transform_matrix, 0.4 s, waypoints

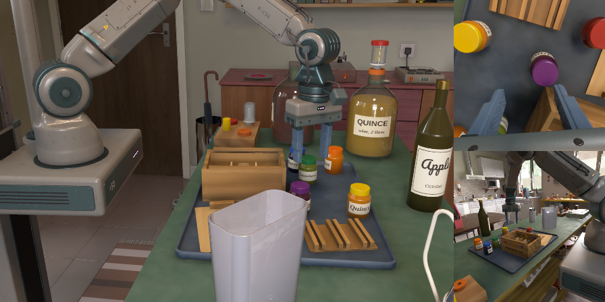R 603 -44 139, 0 0 -100, -89 -46 0, 56. Camera 478 -916 466, -6 94 -35, 100 6 -1
matrix: 0.459 -0.889 0.000 0.603 -0.889 -0.459 0.003 -0.044 -0.003 -0.001 -1.000 0.139; gripper: 0.056

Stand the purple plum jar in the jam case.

matrix: 0.459 -0.889 -0.003 0.585 -0.889 -0.459 0.002 -0.064 -0.003 0.002 -1.000 0.105
